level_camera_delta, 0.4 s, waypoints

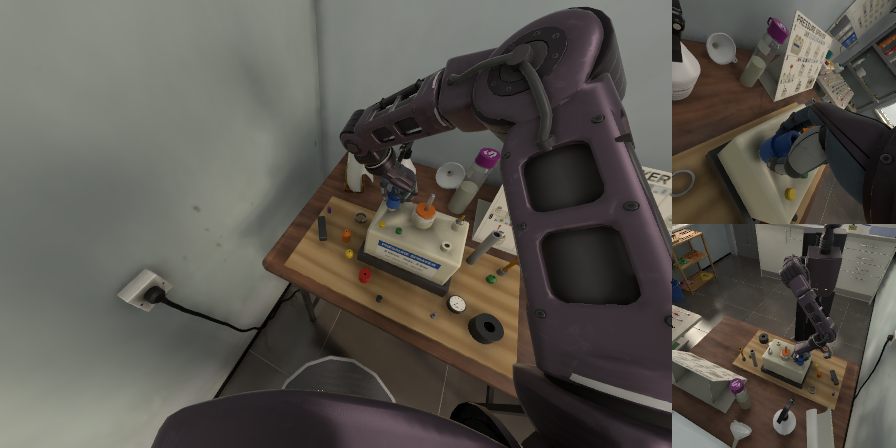R 144 417 391, 0 100 -1, 100 0 -6, 27, tips 12 19 104, 20 59 105, 6 59 105, -8 36 47, -18 35 43. Base. Camera 611, 0 80 60, 100 0 0

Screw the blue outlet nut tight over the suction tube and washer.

R500500500500499500485t501505499i499497499m499498499r500500500l501499501 B500500500
